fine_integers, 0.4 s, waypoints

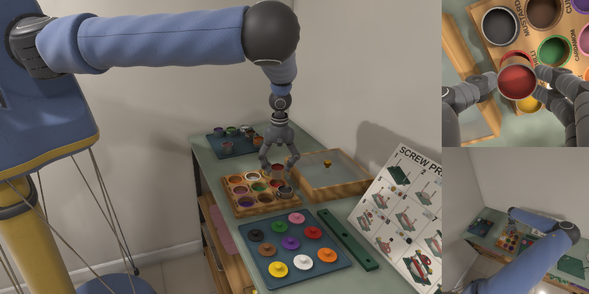R 680 -487 105, 0 0 -100, -64 77 0, 44, tips 0 -34 176, 15 33 178, -15 33 178. Camera -100 -1162 749, 53 70 -47, 77 -63 -6
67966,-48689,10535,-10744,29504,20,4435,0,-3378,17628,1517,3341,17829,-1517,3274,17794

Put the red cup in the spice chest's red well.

67978,-48671,9035,-10724,29504,-16,2995,0,-2414,17383,1517,2604,17610,-1517,2603,17665
